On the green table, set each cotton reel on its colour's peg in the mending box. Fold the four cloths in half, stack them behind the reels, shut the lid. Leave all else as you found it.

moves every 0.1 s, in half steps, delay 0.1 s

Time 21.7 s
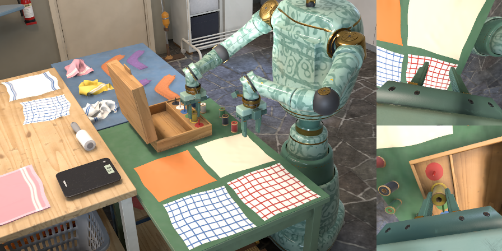C531 R492779715500600500411500455029e526729778 L546755640500600500589500545051e601697593

hold
R502498500
R502490500
R502480502
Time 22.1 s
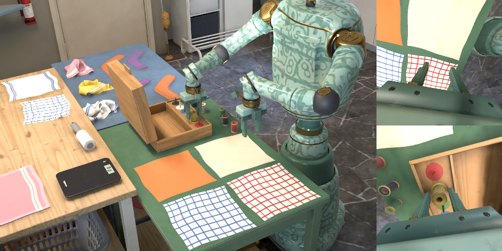C531 R492778715500600500411500455044e526729778 L546755640500600500589500545051e601697593

R500460502
R502444500
R510430499
R526430498500500498503
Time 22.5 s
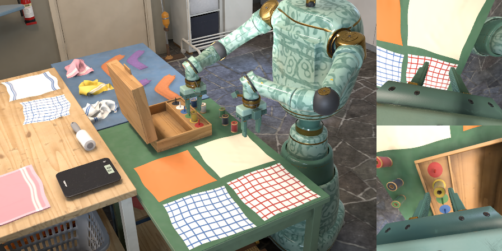C531 R493768715499600500411499455044e522724780 L546755640500600500589500545051e601697593

R548446495
R571470492500500498503
R583488491
R587496489
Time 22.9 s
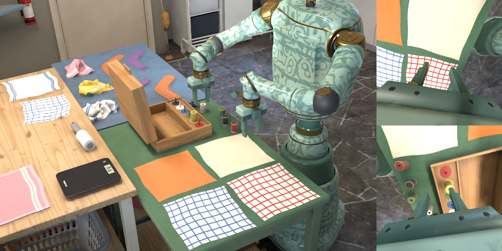C531 R505760714500600500411500455048e520720783 L546755640500600500589500545051e601697593

R587500487
R587502487500500498503e503508492
R587502489e503510488
R585504489e503508484
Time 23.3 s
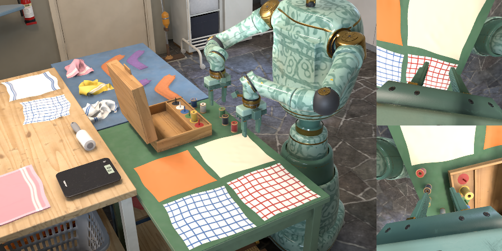C531 R523760711500600500411500455051e520721781 L546755640500600500589500545051e601697593

R579516489e507516482
R569536490
R544558495
R520574499
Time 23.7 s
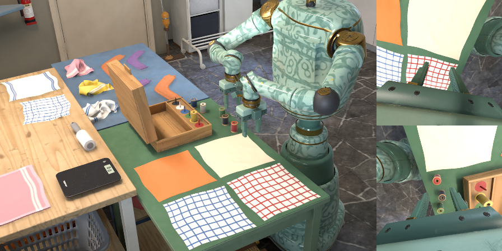C531 R537767709500600500411500455051e524726779 L546755640500600500589500545051e601697593

R504582500e553558513
R502584500e555556512
R500576500
R498564500
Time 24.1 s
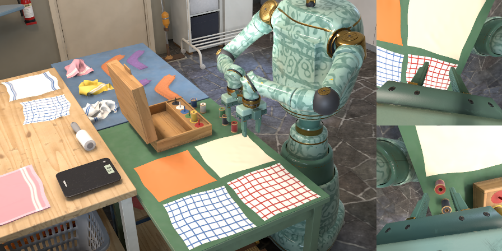C531 R538782709501600501411501455051e532735780 L546755640500600500589500545051e601697593

R498544500
R500528502
R500512500
R500504500
